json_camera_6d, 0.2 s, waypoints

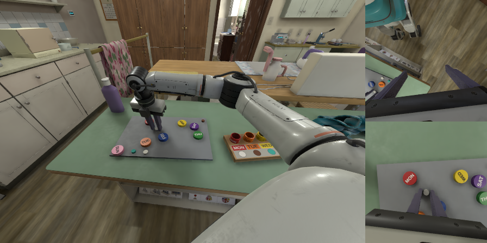R -127 28 587, 5 63 78, 97 17 -20, 27. L -392 113 145, 0 77 64, -85 34 -40, 128. Head -32 40. Camera 1363, 0 -77 -64
{"right": {"position": [-0.127, 0.028, 0.587], "rotation": [0.251, -0.759, 0.600, 0.967, 0.165, -0.196], "gripper": 0.027}, "left": {"position": [-0.392, 0.113, 0.145], "rotation": [0.523, 0.548, -0.653, -0.852, 0.337, -0.400], "gripper": 0.128}, "head": [-0.550, 0.699]}

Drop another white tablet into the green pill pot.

{"right": {"position": [-0.127, 0.030, 0.590], "rotation": [0.253, -0.758, 0.601, 0.966, 0.166, -0.196], "gripper": 0.027}, "left": {"position": [-0.392, 0.113, 0.145], "rotation": [0.524, 0.547, -0.652, -0.851, 0.338, -0.401], "gripper": 0.128}, "head": [-0.547, 0.701]}
